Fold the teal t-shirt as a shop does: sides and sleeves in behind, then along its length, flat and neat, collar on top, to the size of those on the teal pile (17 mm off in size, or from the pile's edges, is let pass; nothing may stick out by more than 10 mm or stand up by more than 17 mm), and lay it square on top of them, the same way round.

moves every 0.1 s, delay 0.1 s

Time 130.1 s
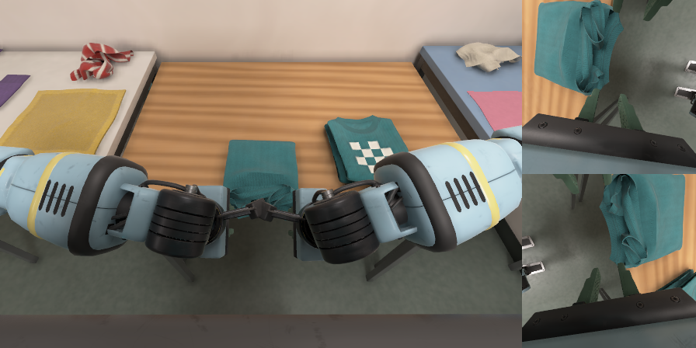C554 R516620307487587547501453588032e596549295 L483618308515587546498547412035e399558293 E500554

R499500493513500500500 L500500493514500500500e508508502
R499500495514500500503 L500500494513500500503
R500500496514500500500e486511503 L501500496513500500500
R500500497514501500500e486511503 L501500497514500500500
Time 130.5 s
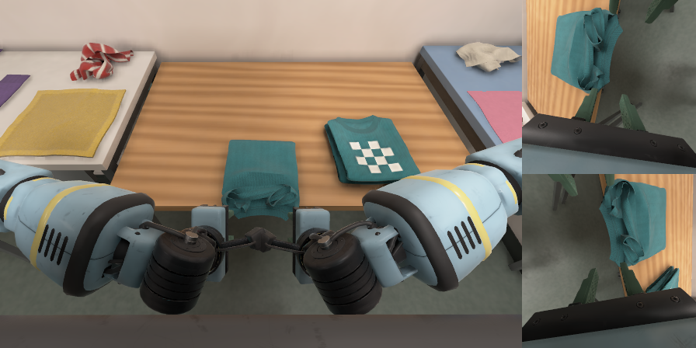C554 R515620304487576564501436577040e592554296 L483618305515576563499564423041e402562294 E500554

R500500499514501500500 L500500498514500500500
R500501499514500499505 L500500498514500500505
R500502500514500499500 L501502499514500500500
R499503500514500500500 L501503499514500500500
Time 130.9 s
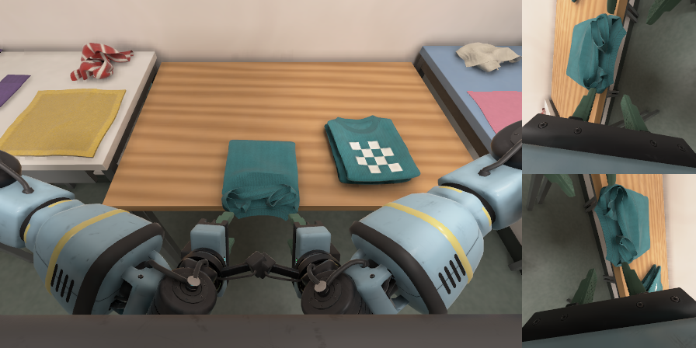C554 R515620304488561578501421561045e586560297 L484618304515561578499579438046e406568294 E500554

R499504500514500500500e488519498 L500504499515500500500
R500505499514500500505e492525494 L500504499515500500505e509517496
R500505499515500500500e496528491 L501505500514500500500e505522491
R500505500515500500500e497527489 L501506500514500500500e502524488
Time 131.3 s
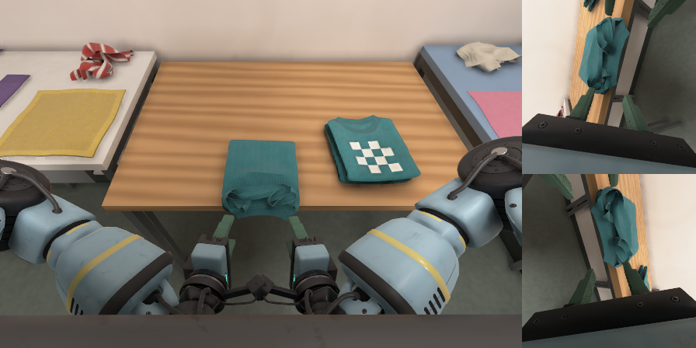C554 R515621303488543590501410543050e581568296 L484620304515543589499590457051e411574293 E500554

R500507500514500499500e498526488 L501507499515500500500e501525486
R500507500514500499505e498525488 L501506499515500500504e501524486
R499508500514500500500e499524487 L501507499514500500500e500522485
R499507500513500500500e499522487 L500507499513501500500e499520486
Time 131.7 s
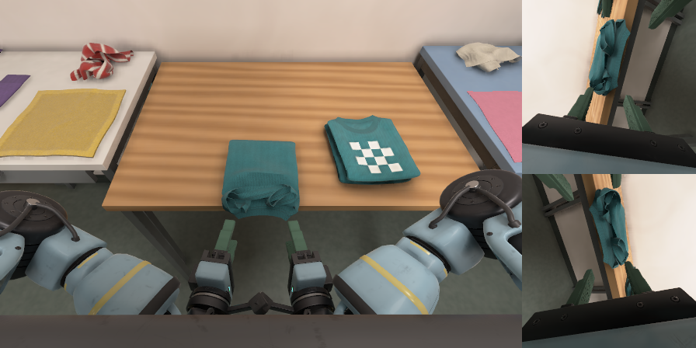C554 R515624303488523597500403523055e580579291 L484623304515522596500597477055e412585287 E500554

R500506500511500500500e500517489 L500506499510501500500e498515488
R500504500507500500500e501511492 L500504500507500500500e499511491
R500502501504500500500
L500501500501500500500
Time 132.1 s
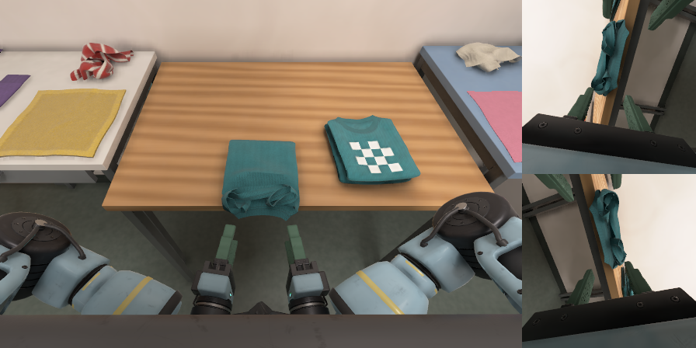C554 R514627303488509599500400509055e580587286 L484625304515509598499600491055e411592282 E500554

R500500500
hold
R500499500499500500500
R500498500498500500500 L501499500498500500500e497501498
